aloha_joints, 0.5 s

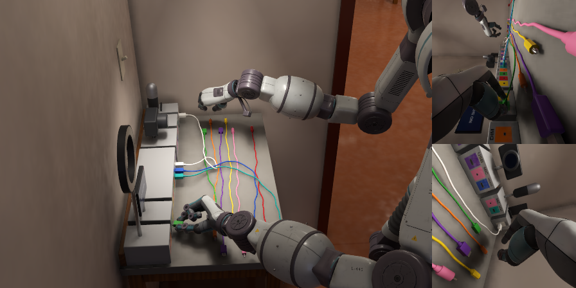R joints 19 13 -3 96 -15 -54 -15, 738 -376 78, 29 -59 -75, 95 25 17, 7, tips 21 39 153, 24 77 155, 9 54 93. L joints 23 47 -44 96 -23 -2 11, 690 227 41, 86 6 -51, -22 94 -26, 1, tips 15 -44 153, 24 -73 154, 9 -55 78. Torso joints 563. Base. Camera 326 1274 1084, 19 -80 -57, -98 -21 -4
[0.399, 0.826, -0.768, 1.678, -0.408, -0.038, 0.190, 0.00, 0.015, -0.044, 0.153, 0.024, -0.073, 0.154, 0.009, -0.055, 0.078, 0.339, 0.225, -0.058, 1.683, -0.268, -0.936, -0.256, 0.06, 0.021, 0.039, 0.153, 0.024, 0.077, 0.155, 0.009, 0.054, 0.093, 0.563, 0.000, 0.000, 0.000]

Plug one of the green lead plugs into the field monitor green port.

[0.391, 0.804, -0.738, 1.651, -0.413, -0.013, 0.187, 0.00, 0.025, -0.082, 0.136, 0.030, -0.038, 0.137, 0.009, -0.056, 0.078, 0.341, 0.224, -0.059, 1.678, -0.269, -0.935, -0.256, 0.06, 0.021, 0.038, 0.153, 0.024, 0.077, 0.155, 0.009, 0.054, 0.092, 0.563, 0.000, 0.000, 0.000]
